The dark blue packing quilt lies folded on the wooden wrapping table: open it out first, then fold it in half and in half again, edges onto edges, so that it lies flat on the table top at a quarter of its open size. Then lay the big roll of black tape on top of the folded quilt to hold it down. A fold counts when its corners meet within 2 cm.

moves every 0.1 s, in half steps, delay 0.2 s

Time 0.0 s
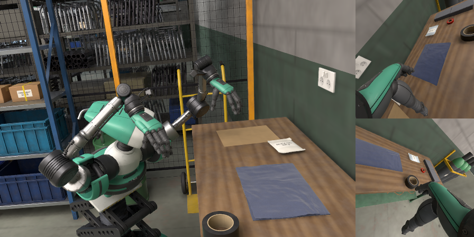C518 R468599487500600499577500436096t515488623i521606624m504606625r487607622l472604602e389602471 L538591554500600499424500565096t515512623i521394624m504394625r487393622l472396602e515606627

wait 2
R504504505504498499500
R510510510512498498500
R518518513519496498500e502506496
R526524520526496497500e502506496
R531528529536496497500e505510493 L498498501
R536530535546496496500e507516489
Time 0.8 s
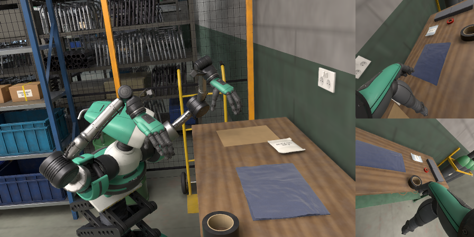C518 R470602489501600507578504438096t515488623i521606624m504606625r487607622l472604602e389603470 L538592554500600499424500565096t515512623i521394624m504394625r487393622l472396602e515606627

R538530541553498496500e506518488
R542526546562500497500e506522488
R544518549572504496500e507524487
R549510545580510497500e506528485
R551494538588516501500e506528485
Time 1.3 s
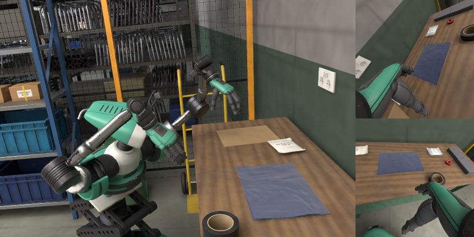C518 R479608499502590544580525445096t515488623i521606624m504606625r487607622l472604602e391607468 L538591554500600499424500565096t515512623i521394624m504394625r487393622l472396602e515606627

R557480526596524505500e507534484
R566464509605532506500e506532485
R574452484613538509500e507530487
R585434455619542514500e512528490
R592422423625548518500e517528492
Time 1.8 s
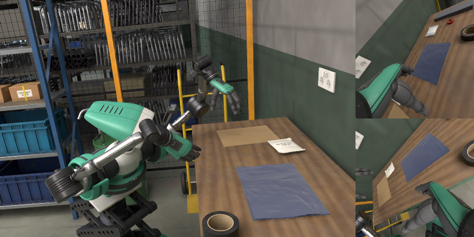C518 R496603511516521596572564474096t515488623i521606624m504606625r487607622l472604602e393615464 L538591554500600499424500565096t515512623i521394624m504394625r487393622l472396602e515606627

R597418394633550522500e525524496
R592418372638548522500e530520499
R585430360641544523500e536512507
R572444360643538521500
R560468367642532520500
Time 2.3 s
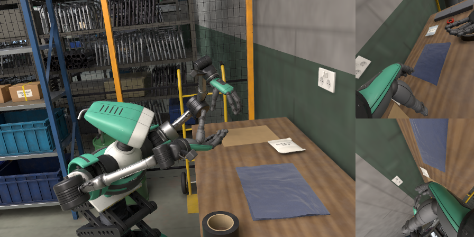C518 R522579487556431546560572535096t515488623i521606624m504606625r487607622l472604602e399621463 L538591554500600500424500565096t515512623i521394624m504394625r487393622l472396602e515606627

R550490380642526517500
R541516401639520514500
R534544424637518513500
R530564448631516513500e543504519
R526576472625516512500e543502522
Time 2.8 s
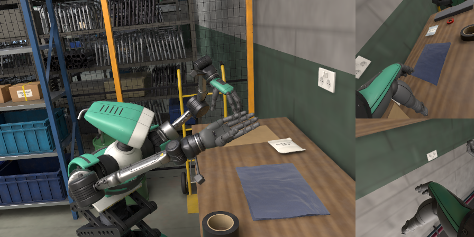C518 R539574449567456441567503574096t515488623i521606624m504606625r487607622l472604602e411621466 L538591554500600499424500565096t515512623i521394624m504394625r487393622l472396602e515606627

R521584494618516513500e543502522
R514584517609514515500e535502521
R508582532599512515500e532502518
R505572542588512517500e526498520
R502564547576512518500
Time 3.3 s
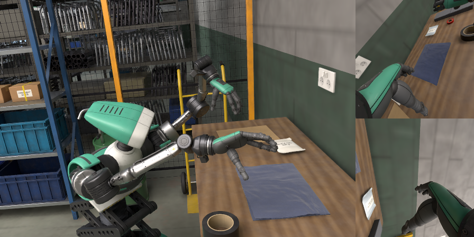C518 R545598442558547433579447531096t515488623i521606624m504606625r487607622l472604602e422622472 L538591554500600500424500565096t515512623i521394624m504394625r487393622l472396602e515606627

R498552548565510517500
R497544544554508516500
R496532537543508512500
R495522532532506511500
R495512522519502508500
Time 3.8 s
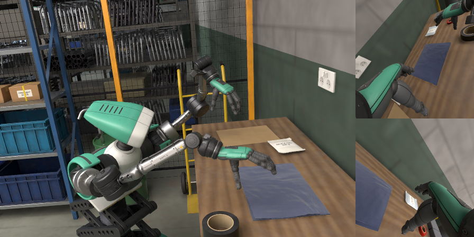C518 R545617456542588476588454487096t515488623i521606624m504606625r487607622l472604602e428623476 L538592554500600500424500565096t515512623i521394624m504394625r487393622l472396602e515605627

R497504512511500504500
hold
R500500500
hold
hold
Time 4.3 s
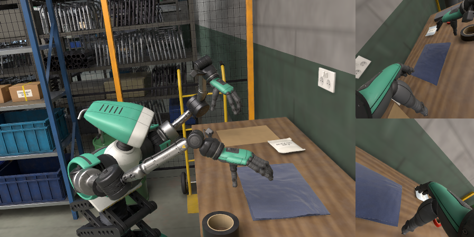C518 R544620461536593491590463477096t515488623i521606624m504606625r487607622l472604602e430623478 L538591554500600499424500565096t515512623i521394624m504394625r487393622l472396602e515605627

Rt500504501i500496501m500496500r500496500l500497502 L497506490500490500500t500496501i500504501m500504500r500505500l500503502
R502500499m500495500r500495500 L497514480501480502500t500490501i500510501m500510500r500510500l500507504
R502502496i500495501m500495500r500495500l500497502 L496522473503474503500t500489501i500512501m500512500r500512500l500509505
R503504497500500503500t500506500i500495500m500495500r500495500l500496502 L496528470501470504500t500487500i500512500m500512500r500512500l501509504
R503506497t500504500i500497500m500499500r500495500 L497534467501470504500t500488500i500511500m500512500r500512500l501510504
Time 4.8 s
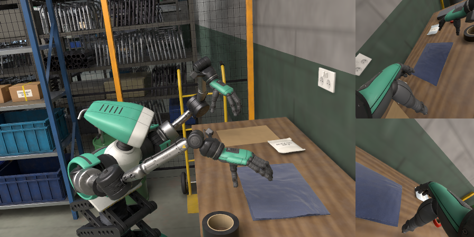C518 R545621461536593491590463477096t515491624i521602625m504603625r488603622l472602603e430623478 L538593552499600500419500559094t515508624i521399625m504398625r488398622l472398604e515605626

R506508498t500510502i500496501m500498500 L498538468503470503500t500488500i500511500m500512500r500512500l500509502
R506512495501500502500t500501500i500499500m500498500l500501500 L498542468503468503500t500493500i500511500m500512500r500511500l500508501
R506514495t500507501i500496500l500499500 L501548469501468502500t500495500i500505500m500505500r500505500
R506520495t500512500i500494500m500496500 L503558469501468502500t500496500i500504500m500504500r500504500l500505500
R509524495498502501500t500497499i500501499m500499500 L507568471501470504500m500502500e507512479
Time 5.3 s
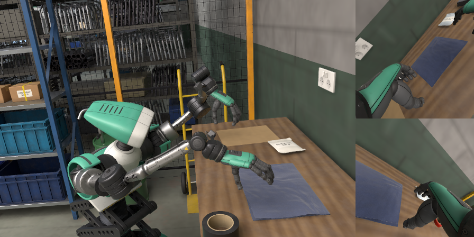C518 R546623460535593491591464477083t515499625i521596626m504599625r488597622l472599605e432624479 L537603544495600501406495533057t515490624i521418626m504417625r488417622l473414609e516605619

R512530493500502503500i500503500e508506504 L510580471501474504500t500499500m500501500e510516484
R514536492 L513588474501478502500t500491499i500506499m500503499e514524489
R514534492 L514590479501486502500t500498500i500501500m500501500e518530493
R515540493t500499500 L516592485501492502500i500499500e520538502
R517536496 L518582493e516532510
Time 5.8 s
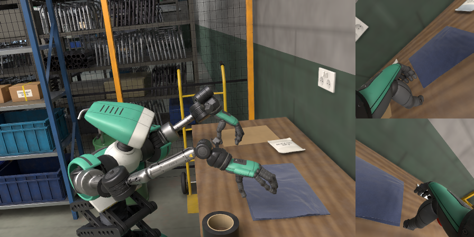C518 R549630458533594491591466476084t515498624i521597626m504597625r488597622l473594607e433626480 L539623535493600500401493508048t515485624i521423625m504421625r488421622l472419609e519609614

R516534500 L517566499
R508516501 L508536501
hold
hold
hold
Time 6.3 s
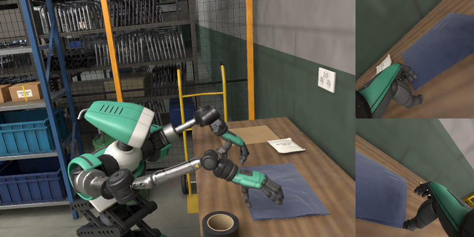C518 R553639457533594491591466477085t515497624i521597626m504597625r488597622l473594607e436630481 L543641533492600501400492504047t515484624i521422625m504422625r488421622l472419609e522617616

hold
hold
R500510503 L498508501
R499520506500498500500 L497518500499500498500
R501524507 L499524498
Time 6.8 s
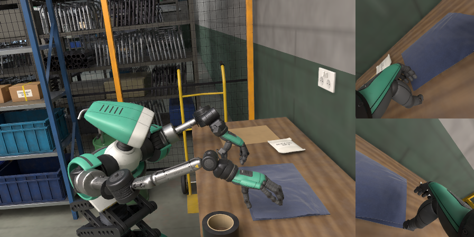C518 R553639457533594491591466476085t515497624i521597626m504597625r488597622l473594607e436630481 L543642533492600501400492504047t515484624i521422625m504422625r488421622l472419609e522617616

R499520506 L499522498
R498512504 L497512500
hold
hold
hold
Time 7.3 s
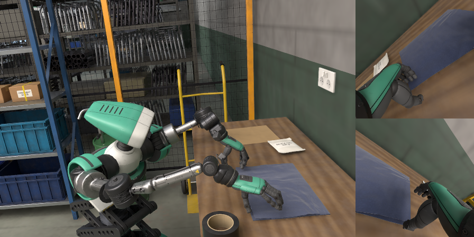C518 R553645458533594492591466477085t515497624i521597626m504597625r488597622l473594607e435633479 L543647533492600500400492504047t515484624i521422625m504422625r488421622l472419609e523619617

hold
hold
hold
hold
hold
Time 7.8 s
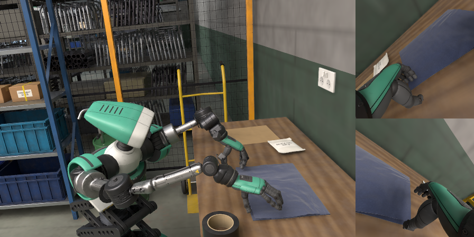C518 R553645458533594492591466477085t515497624i521597626m504597625r488597622l473594607e435633479 L543647533492600500400492504047t515484624i521422625m504422625r488421622l472419609e523619617

R500498500r500501500 L500500500
R500500500 L500502500
R501504502 L498504501
R503506500 L498506501
R502504499 L500506500
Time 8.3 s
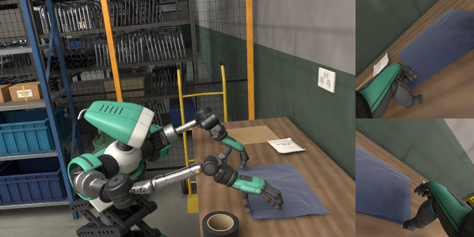C518 R553645458533594492591466477085t515497624i521597626m504597625r488598622l473594607e435633479 L543647533492600500400492504047t515484624i521422625m504422625r488421622l472419609e523619617

R500504500 L500504500
R500504500 L498504501
R502504499 L498504501
R503504500 L498504501
R501504502 L498504501
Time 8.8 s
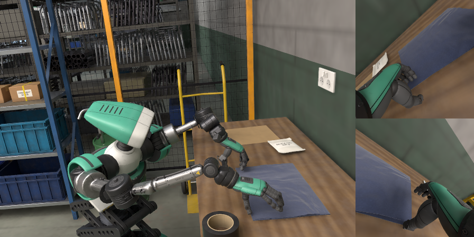C518 R553646458533594492591466477085t515497624i521597626m504597625r488598622l473594607e435634479 L543649533492600500400492504047t515484624i521422625m504422625r488421622l472419609e524620617

R500504500
hold
L499500498
hold
hold
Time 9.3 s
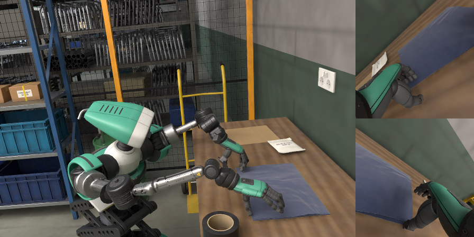C518 R554647458533594492591466477085t515497624i521597626m504597625r488598622l473594607e435634479 L543650533492600500400492504047t515484624i521422625m504422625r488421622l472419609e524620617

L498500501
R500502500 L498502501
R502504499 L498504501
R502506499 L500504500
Rt499500500 L500506500
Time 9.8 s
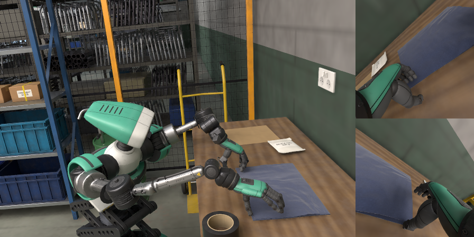C518 R554647458533594492591466477085t515497624i521597626m504597625r488598622l473594607e435634479 L543650533492600500400492504047t515484624i521422625m504422625r488421622l472419609e524620617

L500506500
L500504500
R502506499500500500500
hold
hold
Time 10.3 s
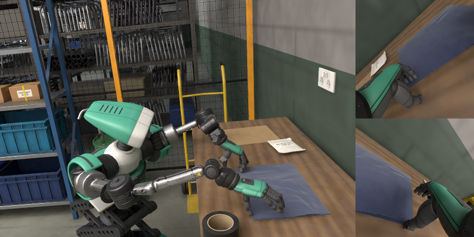C518 R554647458533594492591466477085t515497624i521597626m504597625r488598622l473594607e436634480 L542651533493600500400493504047t515484624i521422625m504422625r488421622l472419609e524621617

Lm500499500
L500502500
L498504501
R502506499t499499501 L497504512
L493504526
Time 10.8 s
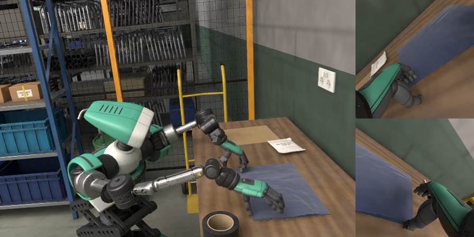C518 R554648458533594492591466477085t515497624i521597626m504597625r488598622l473594607e436634480 L542652533493600500400493504047t515484624i521422625m504422625r488421622l472419609e524621617

Rt499499500 L492504535
L490504536
Rt499498499 L490504536m499500500
L490504536
Rt499498499 L490504536i499501500
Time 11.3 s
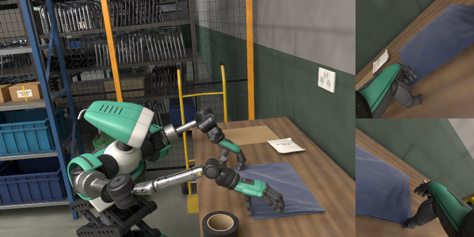C518 R554647458533594492591466477085t515497625i521597626m504597625r488598622l473594607e436634480 L540652539493600499400493504048t515484624i522421625m504421625r488421622l472419609e524622623

L490504536
L490504536m500501500
L492504535
R502508499 L491504533
L489504532
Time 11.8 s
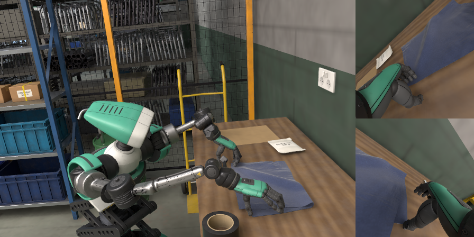C518 R554647458533594492591466477085t515497624i521597626m504597625r488598622l473594607e436634480 L538652548493600500400493504048t515484624i521422625m503421625r488421622l472419609e523624632

L493504521m501500500
Rt499498500 L499504508
hold
Lm500500501
R502500499500500500500
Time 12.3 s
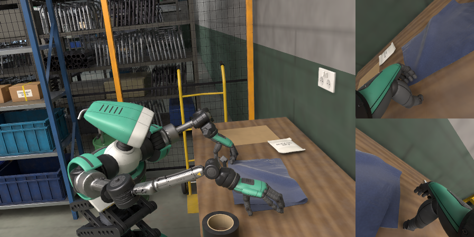C518 R554647458533594492591466477085t515497624i521597626m504597625r488598622l473594607e436634480 L536652554493600500400493504047t515484624i521422625m504422625r488421622l472419609e522626637

R503492500
R503486503
R503484516t501501500 Li500499501
R504488527 Li500498501m500499500
R508496535
